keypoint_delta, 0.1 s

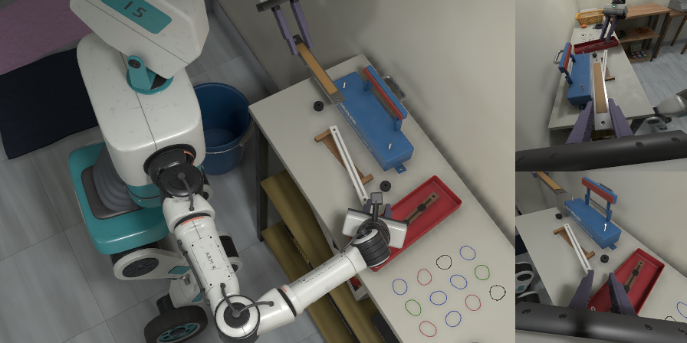R 267 1552 754, 20 70 69, 96 0 -27, 32. L 99 1493 1175, 37 64 -67, -88 0 -48, 32. Base. Camera 1620, -1 88 48, 100 1 0

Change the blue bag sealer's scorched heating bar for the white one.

R512502526448500491452500522 L500500500528500515473500485 B500500500
